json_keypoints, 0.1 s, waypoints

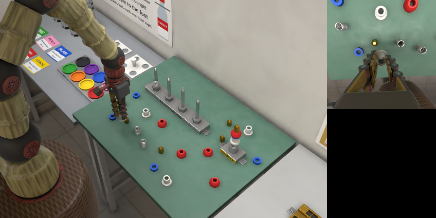R 439 103 92, 0 0 -100, -1 -100 0, 20. Base. Camera -88 -809 1203, 43 53 -73, 76 -65 -3
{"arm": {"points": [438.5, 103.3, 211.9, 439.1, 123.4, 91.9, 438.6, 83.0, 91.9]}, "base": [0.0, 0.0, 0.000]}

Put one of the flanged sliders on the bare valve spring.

{"arm": {"points": [502.3, 123.0, 250.6, 502.2, 133.3, 130.6, 502.2, 112.9, 130.6]}}
